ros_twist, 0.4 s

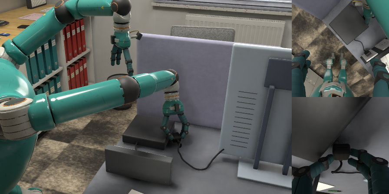R 658 -193 48, -6 -40 -91, 100 -9 -3, 29, tips 0 -22 144, 12 26 146, -12 24 146. L 499 -36 312, 0 0 -100, 0 -100 0, 126, tips 0 75 145, 12 -74 147, -12 -74 147. Camera 58 -1089 768, 41 79 -45, 89 -45 1

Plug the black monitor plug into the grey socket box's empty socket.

right_twist: {linear: {x: -0.001, y: -0.041, z: 0.085}, angular: {x: 0.38, y: 0.01, z: 0.80}}
right_gripper: {position: 0.015}
right_thumb: {thumb_x: 0.000, thumb_y: -0.010, thumb_z: 0.008}
right_index: {index_x: 0.000, index_y: 0.007, index_z: 0.005}
right_middle: {middle_x: 0.000, middle_y: 0.009, middle_z: 0.007}
left_twist: {linear: {x: 0.000, y: 0.000, z: 0.000}, angular: {x: 0.00, y: 0.00, z: 0.00}}
left_gripper: {position: 0.126}
left_thumb: {thumb_x: 0.000, thumb_y: 0.000, thumb_z: 0.000}
left_index: {index_x: 0.000, index_y: 0.000, index_z: 0.000}
left_middle: {middle_x: 0.000, middle_y: 0.000, middle_z: 0.000}
